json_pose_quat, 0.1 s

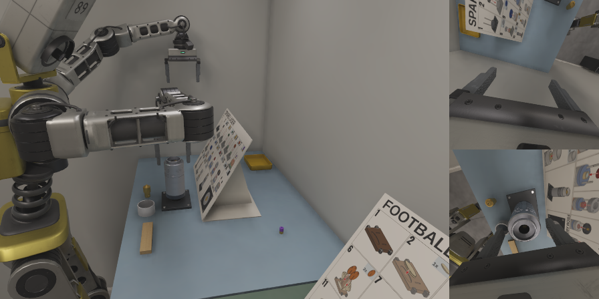R 387 -1 1018, 0 0 -100, 95 -31 0, 86. L 547 281 1241, 0 0 -100, -96 27 0, 110. Base. Camera 87 -863 1397, 47 81 -35, 87 -50 1
{"right": {"position": [0.387, -0.001, 1.018], "rotation": [0.002, 0.808, 0.589, -0.001], "gripper": 0.086}, "left": {"position": [0.547, 0.281, 1.241], "rotation": [0.003, 0.603, -0.798, 0.000], "gripper": 0.110}, "base": [0.000, 0.000, 0.000]}

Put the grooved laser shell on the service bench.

{"right": {"position": [0.387, -0.001, 0.986], "rotation": [0.002, 0.808, 0.589, 0.000]}}
